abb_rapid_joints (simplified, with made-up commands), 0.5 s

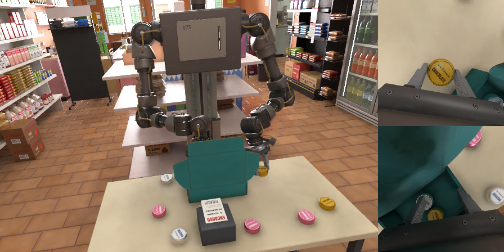R joints 12 7 -45 98 -25 -97 89, 416 -74 112, 26 -13 -96, -35 -94 4, 72. L joints 3 24 -46 105 1 -85 77, 390 208 73, 30 16 -94, 49 -87 1, 58. Torso joints 928. Base. Camera 1276 -119 736, -91 2 -42, 6 99 -8
T_ROB_R: MoveAbsJ [11.9,6.7,-44.5,97.8,-24.9,-96.9,88.8], v10, fine, tool0;
T_ROB_R: g_MoveTo 71.9;
T_ROB_L: MoveAbsJ [3.1,24.2,-45.5,105.2,0.7,-84.7,76.7], v10, fine, tool0;
T_ROB_L: g_MoveTo 57.9;
Set_torso [928.0];
Set_base [0.0,0.0,0.0];

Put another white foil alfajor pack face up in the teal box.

T_ROB_R: MoveAbsJ [0.4,12.1,-18.1,109.8,-33.1,-91.1,60.0], v300, fine, tool0;
T_ROB_L: MoveAbsJ [16.1,12.9,-59.1,101.2,5.1,-100.6,91.2], v300, fine, tool0;
T_ROB_L: g_MoveTo 55.3;
